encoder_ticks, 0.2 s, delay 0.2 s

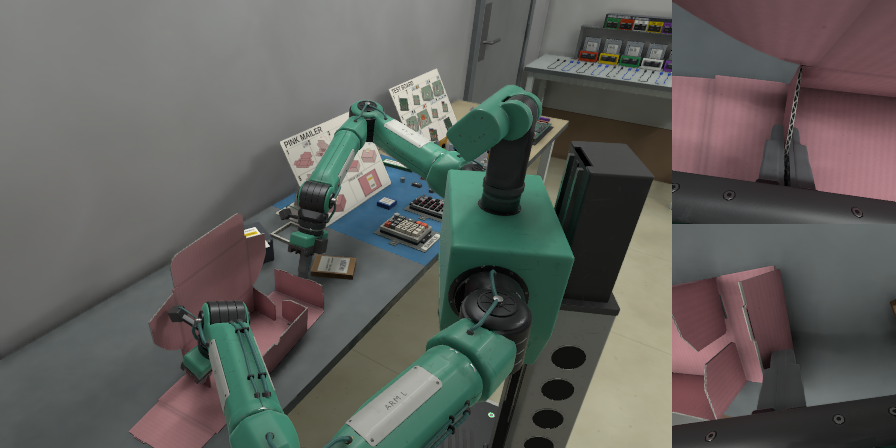R joints 106 41 -107 125 -88 58 -78, 473 -75 65, 12 34 -93, -31 -88 -36, 0. L joints 88 56 -92 114 72 -67 38, 607 236 34, 39 -16 -91, -39 -92 -1, 2. Torso joints 473. Base. Camera 216 869 812, 15 -84 -52, -98 -18 0
3250,2519,836,3471,1044,2708,1161,0,3049,2685,1000,3340,2868,1286,2479,2,473,0,0,2048

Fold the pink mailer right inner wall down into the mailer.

3218,2502,807,3461,993,2670,1177,1,3036,2680,990,3338,2848,1300,2477,0,473,0,0,2048
